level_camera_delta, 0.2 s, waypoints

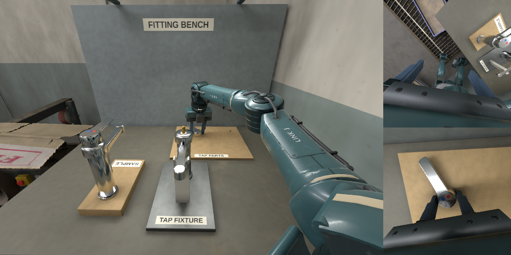R 26 338 663, -5 99 16, 98 2 18, 45. L -328 34 117, 0 100 0, 81 0 59, 110. Base. Head -36 26. Camera 370, 0 43 90, 100 0 0

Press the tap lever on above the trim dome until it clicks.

R500500500500500500457 B500500500
